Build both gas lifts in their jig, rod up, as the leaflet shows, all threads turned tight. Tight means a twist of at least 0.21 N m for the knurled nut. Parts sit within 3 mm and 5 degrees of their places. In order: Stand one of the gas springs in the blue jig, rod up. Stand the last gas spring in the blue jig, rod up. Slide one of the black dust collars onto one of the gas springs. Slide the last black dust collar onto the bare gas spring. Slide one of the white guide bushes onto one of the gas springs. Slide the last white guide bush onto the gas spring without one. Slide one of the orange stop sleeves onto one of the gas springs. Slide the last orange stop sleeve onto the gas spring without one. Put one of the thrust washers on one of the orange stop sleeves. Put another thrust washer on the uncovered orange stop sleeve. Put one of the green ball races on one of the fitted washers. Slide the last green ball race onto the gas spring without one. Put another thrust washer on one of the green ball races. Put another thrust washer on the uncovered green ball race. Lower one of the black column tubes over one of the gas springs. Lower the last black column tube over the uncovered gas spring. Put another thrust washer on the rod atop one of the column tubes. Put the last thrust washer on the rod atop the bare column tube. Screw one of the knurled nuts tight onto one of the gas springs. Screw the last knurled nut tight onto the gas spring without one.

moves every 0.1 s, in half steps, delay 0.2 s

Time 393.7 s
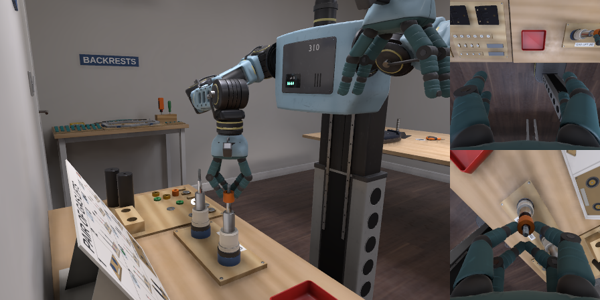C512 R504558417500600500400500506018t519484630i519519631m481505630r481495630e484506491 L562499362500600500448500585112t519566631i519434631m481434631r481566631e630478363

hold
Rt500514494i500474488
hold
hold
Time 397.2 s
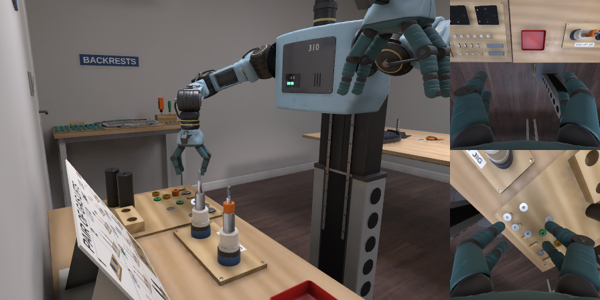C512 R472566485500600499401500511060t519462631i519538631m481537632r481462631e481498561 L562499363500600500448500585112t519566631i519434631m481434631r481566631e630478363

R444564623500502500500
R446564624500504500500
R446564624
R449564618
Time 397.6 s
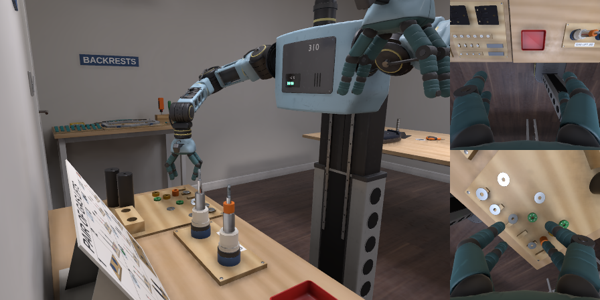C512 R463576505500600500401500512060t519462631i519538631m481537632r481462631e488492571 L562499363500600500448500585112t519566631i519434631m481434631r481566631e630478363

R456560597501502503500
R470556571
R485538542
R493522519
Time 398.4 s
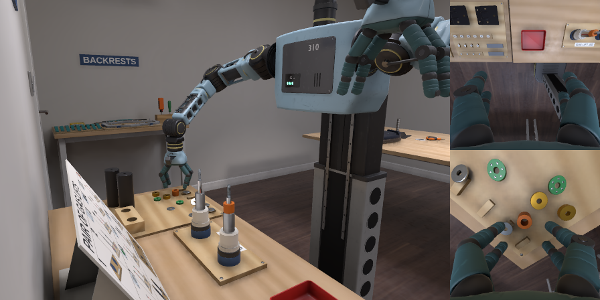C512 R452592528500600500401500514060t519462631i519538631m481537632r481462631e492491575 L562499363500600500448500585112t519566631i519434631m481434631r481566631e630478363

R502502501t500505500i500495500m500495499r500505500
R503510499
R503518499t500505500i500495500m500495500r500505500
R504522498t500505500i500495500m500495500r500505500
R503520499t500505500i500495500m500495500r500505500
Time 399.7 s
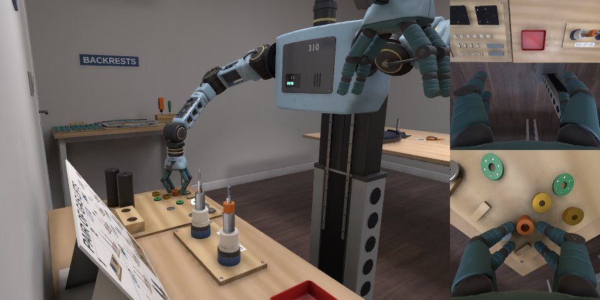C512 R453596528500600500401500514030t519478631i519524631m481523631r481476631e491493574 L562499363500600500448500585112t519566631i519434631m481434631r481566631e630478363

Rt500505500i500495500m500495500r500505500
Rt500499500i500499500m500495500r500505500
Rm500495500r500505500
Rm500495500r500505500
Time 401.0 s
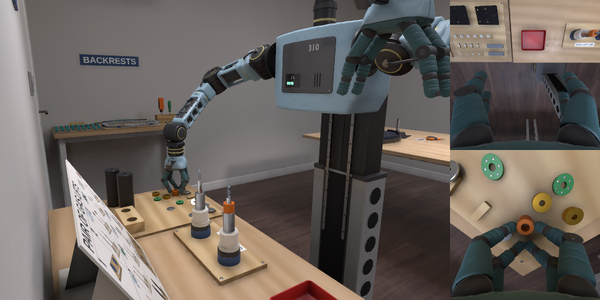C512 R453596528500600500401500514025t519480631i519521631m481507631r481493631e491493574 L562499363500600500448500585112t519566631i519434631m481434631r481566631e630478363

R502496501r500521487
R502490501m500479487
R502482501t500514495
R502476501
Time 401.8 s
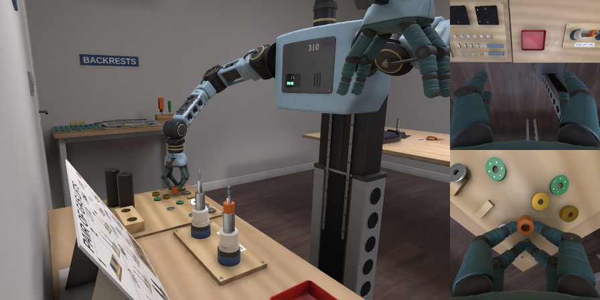C512 R453593528500600500401500514020t519483630i519519630m481505630r481495630e492491575 L562499363500600500448500585112t519566631i519434631m481434631r481566631e630478363

hold
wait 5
R510486478
R521472457
R534454427
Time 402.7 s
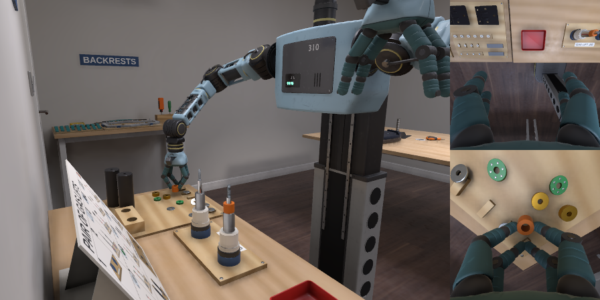C512 R453592528500600500401500514020t519483630i519519630m481505630r481495630e492491575 L562499363500600500448500585112t519566631i519434631m481434631r481566631e630478363

R542442409e482500483
R548432396e478504478
R551428391
R552428389
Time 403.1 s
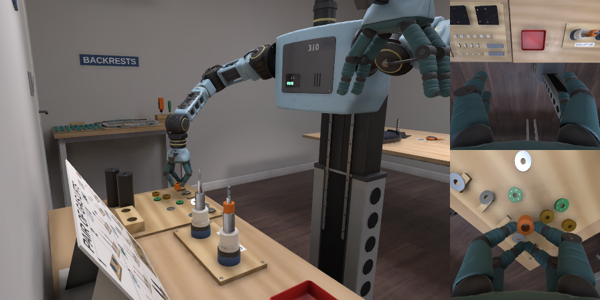C512 R457587519500600500401500514020t519483630i519519630m481505630r481495630e491491574 L562499363500600500448500585112t519566631i519434631m481434631r481566631e630478363

R552430389
R552430389
R552428389
R552428389
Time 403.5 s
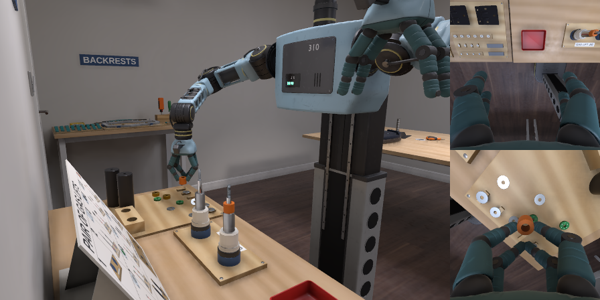C512 R466574499499600500401499514020t519483630i519519630m481505630r481495630e486493569 L562499363500600500448500585112t519566631i519434631m481434631r481566631e630478363

R553428387
R552430389
R552428389e460518395
R552428389e462512387
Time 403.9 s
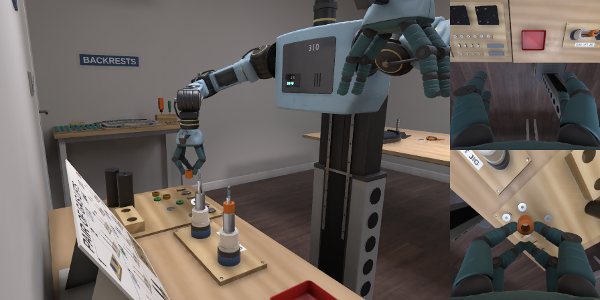C512 R474563481500600500401500514020t519483630i519519630m481505630r481495630e480498558 L562499363500600500448500585112t519566631i519434631m481434631r481566631e630478363

R551430393e469506384
R544440405e477504393
R537452426
R523470453
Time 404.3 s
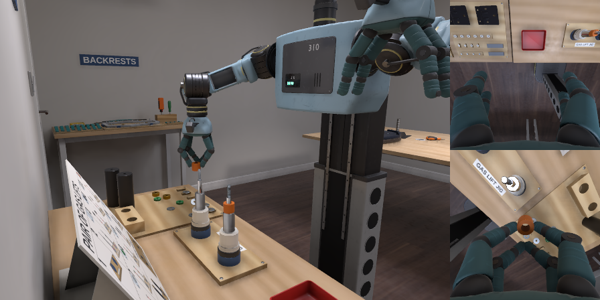C512 R481552463500600500401500514020t519483630i519519630m481505630r481495630e474501541 L562499363500600500448500585112t519566631i519434631m481434631r481566631e630478363

hold
hold
hold
R501498503
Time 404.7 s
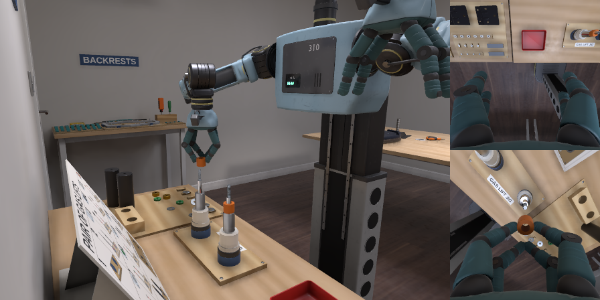C512 R485547455500600500401500514020t519483630i519519630m481505630r481495630e472501530 L562499362500600500448500585112t519566631i519434631m481434631r481566631e630478363

hold
hold
hold
R500500504
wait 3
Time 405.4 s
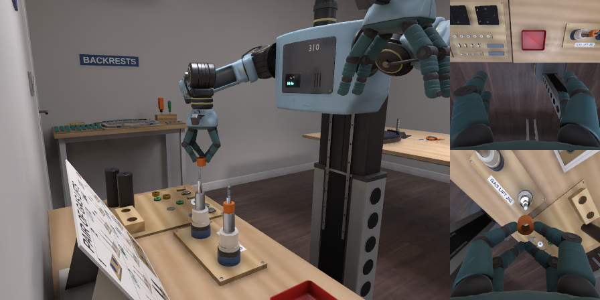C512 R485547455500600500401500514020t519483630i519519630m481505630r481495630e472501530 L562499362500600500448500585112t519566631i519434631m481434631r481566631e630478363

R501498503
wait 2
R499498490
R499498478
R497498470
R498498468
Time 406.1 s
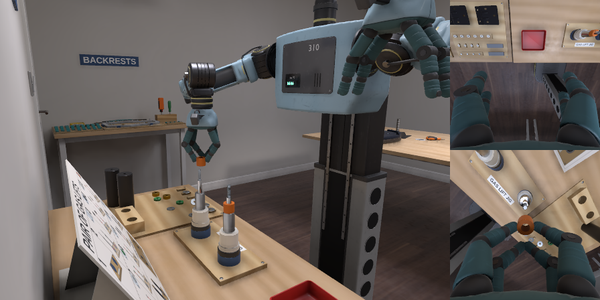C512 R485547455500600500401500514020t519483630i519519630m481505630r481495630e472501530 L562499362500600500448500585112t519566631i519434631m481434631r481566631e630478363

R499502478
R500506488
R501510498
R501516503
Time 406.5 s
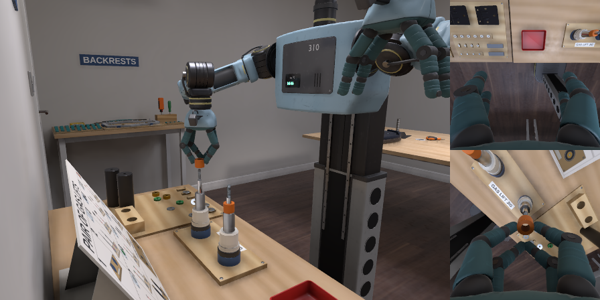C512 R484547450500600500401500514020t519483630i519519630m481505630r481495630e472501525 L562499362500600500448500585112t519566631i519434631m481434631r481566631e630478363

R501526503
R501536503
R501538503
R501536503
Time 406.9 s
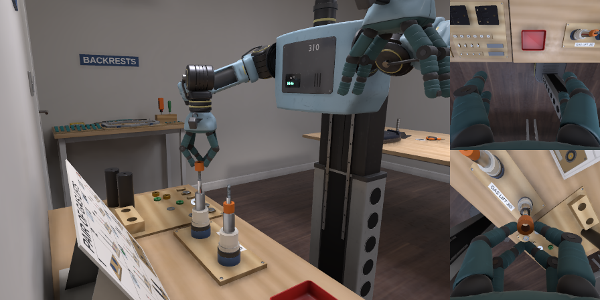C512 R484549449500600500401500514020t519483630i519519630m481505630r481495630e472502524 L562499363500600500448500585112t519566631i519434631m481434631r481566631e630478363

R501530503
R501528503t500514495i500476489
R501530503
R501536503
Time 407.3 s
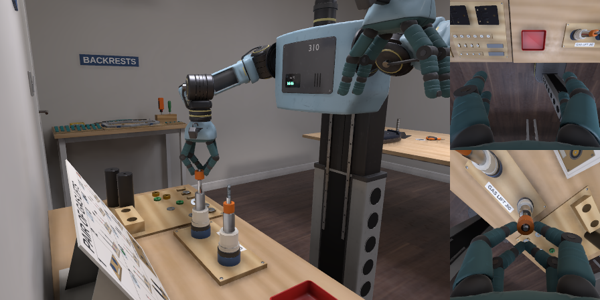C512 R484555449500600500401500514020t519483630i519519630m481505630r481495630e473505525 L562499362500600500448500585112t519566631i519434631m481434631r481566631e630478363

R501540503
R501540503
R501528503
hold
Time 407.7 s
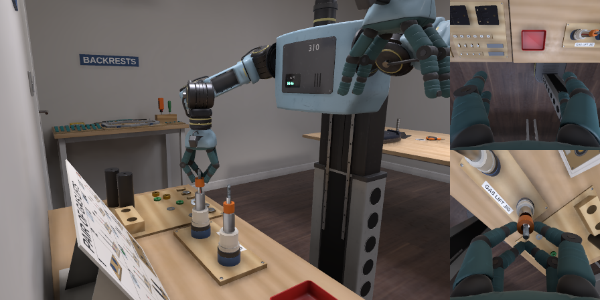C512 R484560449500600500401500514020t519483630i519519630m481505630r481495630e474507525 L562499362500600500448500585112t519566631i519434631m481434631r481566631e630478363

hold
hold
hold
Rt500510496i500482492m500484491r500516491
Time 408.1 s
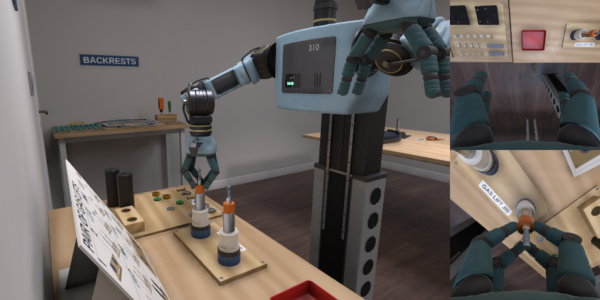C512 R484564449500600500401500514020t519483630i519519630m481505630r481495630e475508525 L562499362500600500448500585112t519566631i519434631m481434631r481566631e630478363

Rt500504499i500494498m500494497r500506497
Rt500499500i500501500m500501500r500499500
Rt500497500i500503500m500503500r500497500
Rt500495500i500504500m500505500r500495500
Rt500487500i500512500m500519500r500481500
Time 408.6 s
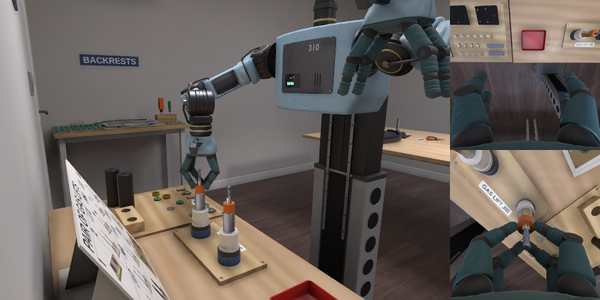C512 R484564449500600500401500514022t519482630i519520630m481506630r481493630e475508525 L562499362500600500448500585112t519566631i519434631m481434631r481566631e630478363

Rt500491501i500509501m500519501
Rt500497500i500504500
Rt500501500i500499500r500493500
hold
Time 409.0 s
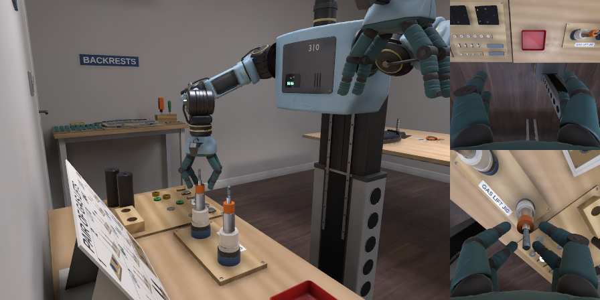C512 R484564449500600500401500514043t519471631i519530631m481523631r481477631e475508525 L562499362500600500448500585112t519566631i519434631m481434631r481566631e630478363

R501496503i500498500
R499474506
R497452512500496500500e489474507
R489446531500484500500
R481460552500470500500
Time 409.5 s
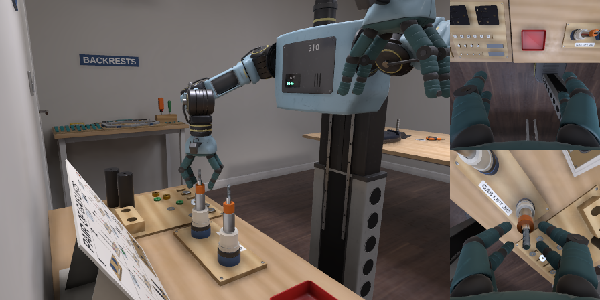C512 R484563449500600500401500514040t519472631i519528631m481527631r481473631e475508525 L562499362500600500448500585112t519566631i519434631m481434631r481566631e630478363

R474504571500460500500
R471546580500454500500
R469582584501452498500
R469600584501452498500
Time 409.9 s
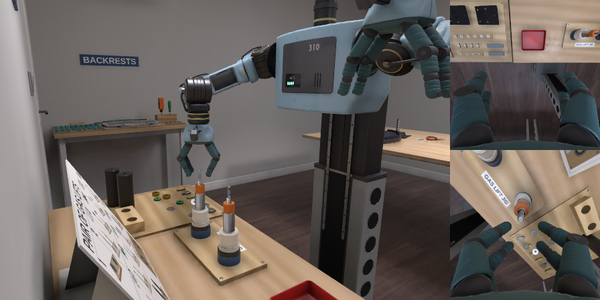C512 R482557454499600500400499505040t519472631i519528631m481527631r481473631e473503532 L562499362500600500448500585112t519566631i519434631m481434631r481566631e630478363

R470608582500452500500
R471612580500452500500
R470612578500452500500
R473610573500456500500
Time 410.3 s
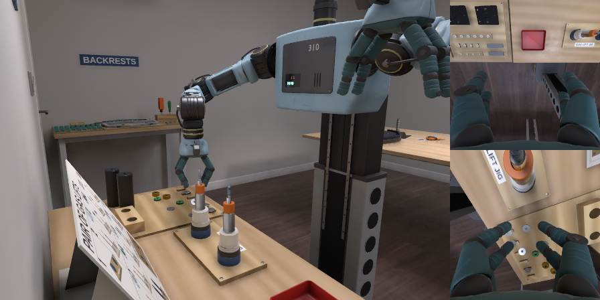C512 R477571468500600500403500475040t519472631i519528631m481527631r481473631e476504544 L562499363500600500448500585112t519566631i519434631m481434631r481566631e630478363

R479598559499464502500
R486580543499476502500e508510510
R492552525499486502500
hold
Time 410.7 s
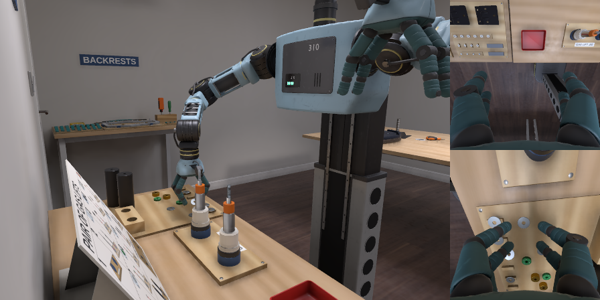C512 R472589479501600500412501453039t519472631i519528631m481527631r481473631e480506550 L562499363500600500448500585112t519566631i519434631m481434631r481566631e630478363

hold
hold
hold
R502508501t500503500i500497500m500498499r500502500
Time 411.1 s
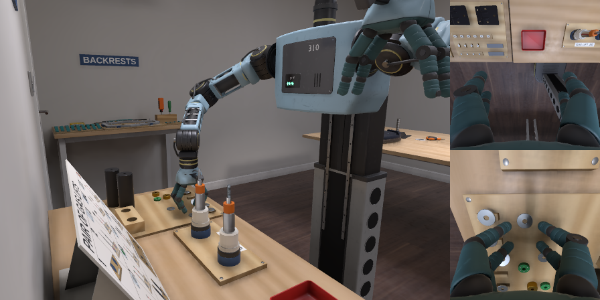C512 R471595482500600500415500447039t519472631i519528631m481527631r481473631e480507551 L562499363500600500448500585112t519566631i519434631m481434631r481566631e630478363

R503516502i500495500m500494499r500505500
R503520502i500497500m500498500r500502500
R502516501t500503499i500495499m500494499r500505499
R502510501t500501500i500501500m500501500r500499500
Ri500501500
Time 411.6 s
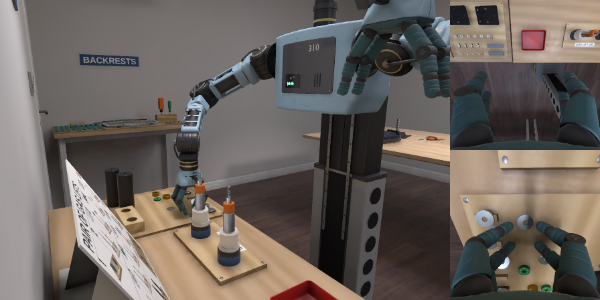C512 R471597482500600500415500447033t519475631i519524631m481523631r481476631e480508550 L562499363500600500448500585112t519566631i519434631m481434631r481566631e630478363

Rr500498501
Rt500499501m500503501
hold
Rr500498501
Rt500504500i500496500m500496500r500504500
Rt500505500
